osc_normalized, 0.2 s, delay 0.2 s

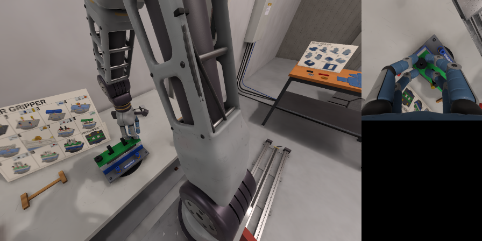R 689 -6 131, 1 -1 -100, -76 65 -1, 13, tips 18 -14 147, 18 15 147, -18 14 147, -18 -14 147. Base. Camera 258 129 564, 51 -54 -66, -73 -69 0

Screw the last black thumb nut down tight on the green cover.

[0.002, 0.001, -0.045, 0.001, -0.002, 0.042, 0.97, 0.000, 0.016, 0.000, 0.000, -0.009, 0.000, 0.000, -0.010, 0.000, 0.000, 0.009, 0.000, 0.000, 0.000, 0.000]
